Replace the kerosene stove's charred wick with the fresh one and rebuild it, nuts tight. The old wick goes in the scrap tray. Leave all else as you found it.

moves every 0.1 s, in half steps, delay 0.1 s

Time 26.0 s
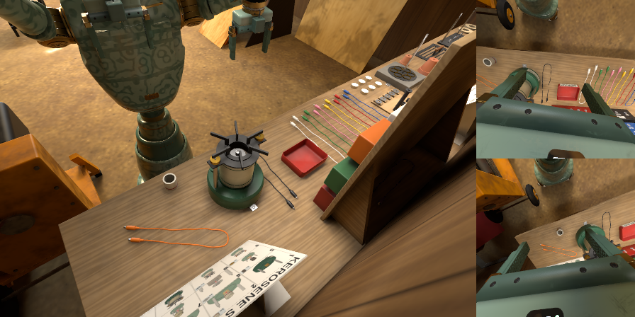C551 R433580399500600500588500548110e363544396 L514599437500600500588500547110e529566505

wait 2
L498500500
L497500497498500501500
L495502495495502503500
R500498502 L492504490493502504500e503506505
L491504487490502506500e500500506
L490504483488504507500e502504507
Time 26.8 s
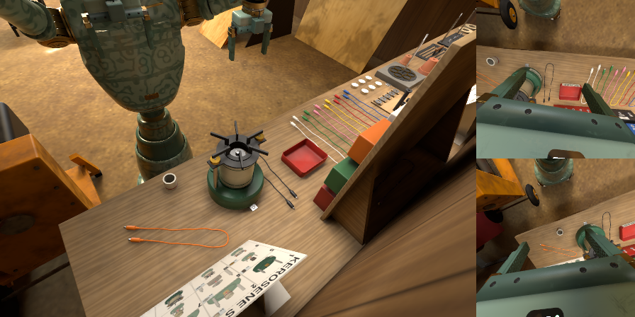C551 R433580399500600500588500548110e363544396 L513599436498600497588503547110e530566505

L488504481486506507500e504508509
L488504474482506506500e504510507
L487504470480506507500e504510509
L488502466475508508500e504510509
L489498462471508507500e505512512
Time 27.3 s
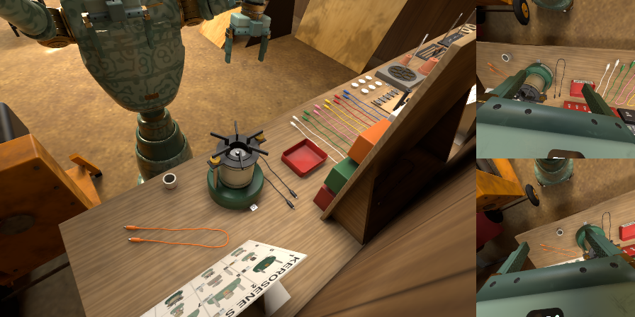C551 R433580399500600500588500548110e363544396 L510601430491598484590515541110e530568506

L488494456468510504500e505512512
L489490452464512503500e505514512
L490486448459514500500e505514514
L493478445455516499500e506516518
L496470443452516496500e505516514
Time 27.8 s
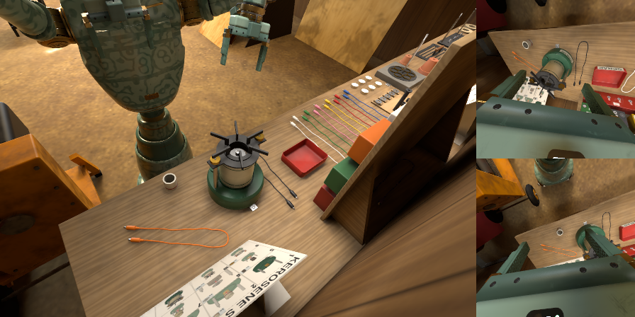C551 R433580399500600500588500548110e364544396 L507599417484589457592529525110e532571509

L498462444447518491500e506520518
L498452444442518485500e505518520
L499442448438518482500e504516517
R498500501 L499434454436520478500e504518517
L502432461434522467500e505520522
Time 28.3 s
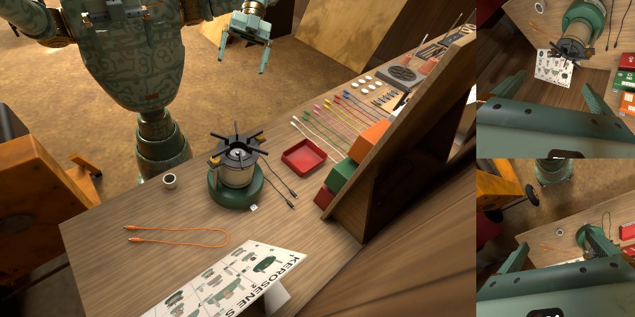C551 R433580399500600500588500548110e363544396 L507589402481561423597524496110e533575513

L503444466433524448500e505524514
L500474467440524427500e505526503
L494512467452522412500e505524495
L489534468462522406500e504520484
L484532473462522404500e504520484
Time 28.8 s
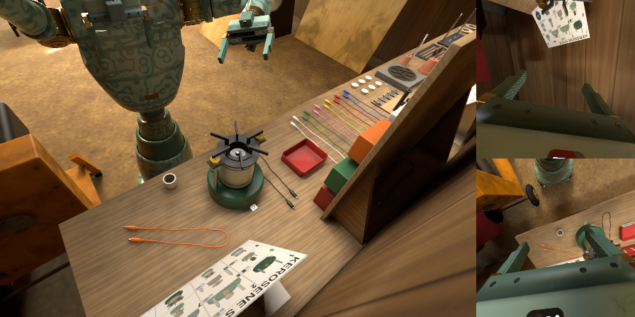C551 R433580399500600500588500548110e363544396 L507580392482524404589463474110e534580514

L482508481458522405500
L482472489451520409500
L482438498442520411500
L482416508438520412500
L480410522437520414500
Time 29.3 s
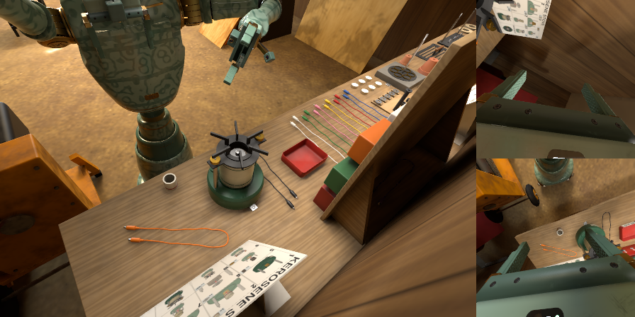C551 R433580399500600500588500548110e363544396 L502578388474500403523403494110e535585511

L477412533437518414500e501498504
L476426539442518413500e501502504
L475450541448518411500e501502502
L477472542454516412500e500496502
L477496542460516412500e500494502
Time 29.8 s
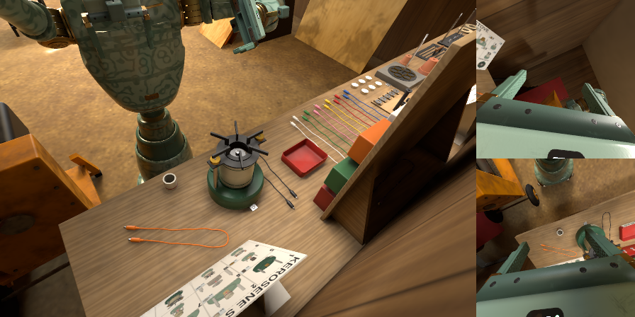C551 R433580399500600500588500548110e363544396 L496558396448481417452426547110e534583512

L473518543464520406500e500494502
L464544545469528401500e499490498
L457568549474536399500e498488491
L458584553478542398500e498486493
L467590558482548401500e496478491
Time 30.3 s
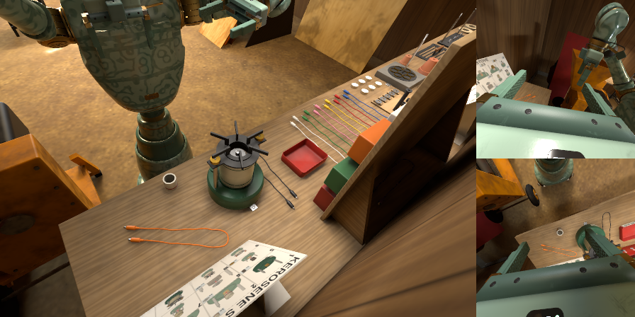C551 R433580399500600500588500548110e363544396 L488566408426513434434501575110e534582512

L483588560487550406500e496476493
L503584561493550412500e496478493
L520572559497548421500e495478488
L530560553502546428500e495478488
L537550551506542434500e495480488
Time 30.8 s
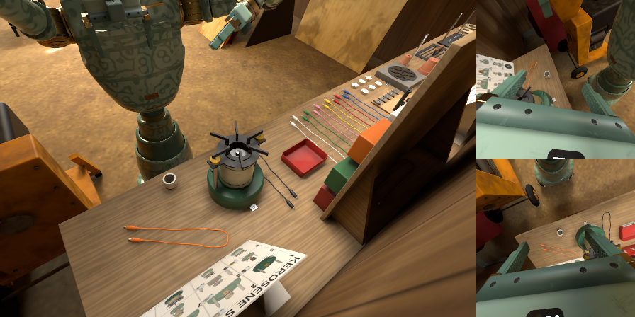C551 R433580399500600500588500548110e363544396 L486588423436566461494545589110e533577511

L539538549509538440500e496482493
L542526546509532449500e496486493
L541516541510528453500e495482497
L538510536512526460500e494480492
L533502533513522466500e496484493
